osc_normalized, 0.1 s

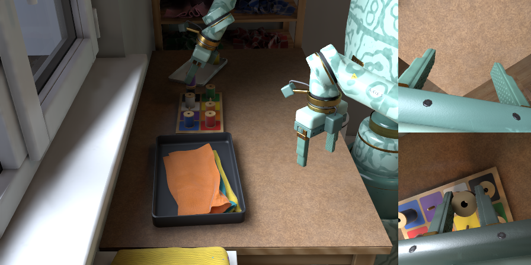R 561 -252 108, 42 -15 -90, -34 -94 0, 29. L 359 243 127, -1 1 -100, -92 -40 0, 80. Base. Camera 761 990 715, -15 -83 -54, -98 20 -3

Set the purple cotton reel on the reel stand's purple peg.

[0.021, 0.071, -0.006, -0.003, 0.003, 0.028, 0.55, 0.000, 0.000, 0.000, 0.000, 0.000, 0.000, -0.45, 0.000, 0.000, 0.000]
